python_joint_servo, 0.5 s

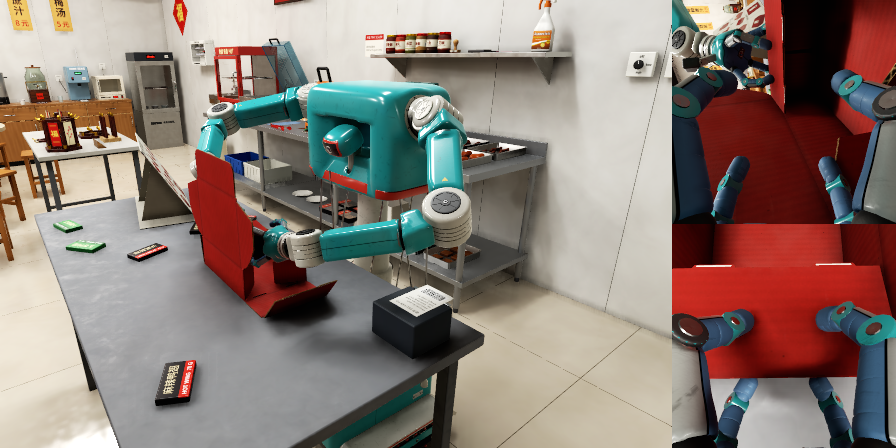R joints 66 53 -83 98 111 -37 85, 446 -101 82, 0 66 -75, 70 -53 -47, 62, tips 0 -37 123, 38 0 123, 0 38 123, -40 0 123. L joints 38 51 -55 92 142 -44 -48, 442 107 118, 3 -97 -25, -69 16 -71, 88, tips 0 51 123, 50 0 123, 0 -50 123, -51 0 123. Torso joints 475. Base. Camera 882 1049 547, -54 -77 -35, -82 58 -1
right.servo_j([1.156, 0.921, -1.451, 1.708, 1.933, -0.650, 1.479])
right.gripper.move(0.062)
right.move_thumb(0.000, -0.037, 0.123)
right.move_index(0.038, 0.000, 0.123)
right.move_middle(0.000, 0.038, 0.123)
right.move_ring(-0.040, 0.000, 0.123)
left.servo_j([0.663, 0.884, -0.956, 1.601, 2.475, -0.760, -0.845])
left.gripper.move(0.088)
left.move_thumb(0.000, 0.051, 0.123)
left.move_index(0.050, 0.000, 0.123)
left.move_middle(0.000, -0.050, 0.123)
left.move_ring(-0.051, 0.000, 0.123)
torso.move(0.475)
base.move(0.000, 0.000, 0.000)

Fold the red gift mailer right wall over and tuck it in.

right.servo_j([1.424, 0.807, -1.747, 1.840, 1.229, -0.676, 2.306])
right.gripper.move(0.050)
right.move_thumb(0.000, -0.031, 0.121)
right.move_index(0.028, 0.000, 0.121)
right.move_middle(0.000, 0.028, 0.121)
right.move_ring(-0.029, 0.000, 0.121)
left.servo_j([0.659, 0.871, -0.969, 1.577, 2.473, -0.770, -0.843])
left.gripper.move(0.092)
left.move_thumb(0.000, 0.055, 0.123)
left.move_ring(-0.071, 0.000, 0.120)
